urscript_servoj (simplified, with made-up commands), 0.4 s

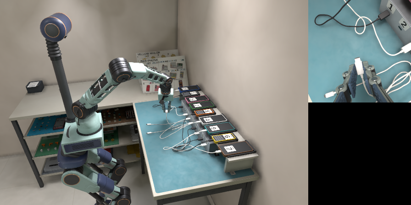R joints 42 44 62 105 -29 44 -42, 538 111 95, 11 32 -94, 94 -34 0, 16. Torso joints 291. Base. Camera 191 -1113 871, 18 85 -49, 97 -23 -4
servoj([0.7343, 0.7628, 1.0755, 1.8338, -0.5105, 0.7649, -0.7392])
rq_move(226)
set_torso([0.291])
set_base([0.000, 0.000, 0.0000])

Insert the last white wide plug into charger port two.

servoj([0.4994, 0.6177, 0.8294, 1.8226, -0.4664, 0.6061, -0.1952])
rq_move(255)
set_base([0.000, 0.000, -0.0002])
